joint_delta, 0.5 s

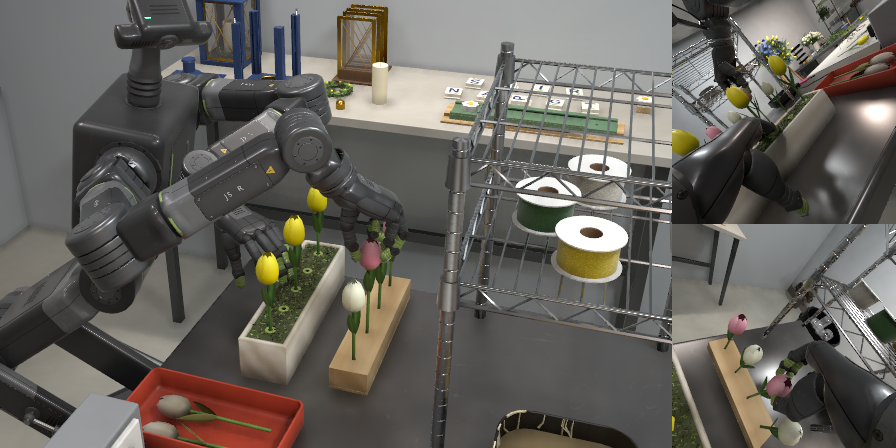R joints -44 111 83 85 102 -81 -2, 519 -415 189, 0 0 -100, 94 34 0, 25, tips 15 25 124, 24 65 125, 6 64 125, -10 42 56, -22 42 51. L joints 111 -21 -92 104 33 -78 94, 323 -311 55, 34 -31 -89, -65 61 -46, 96, tips 15 12 123, 21 -108 123, 4 -106 125, -13 -107 122, -28 -104 102. Torso joints 181. Camera 577 -1494 840, -9 87 -49, 99 10 0

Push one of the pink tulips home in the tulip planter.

R521519503471508475494485t502521494i498489497m500491497r500501499l500500500 L499499500498504501497500t500500500i500499499m500502501
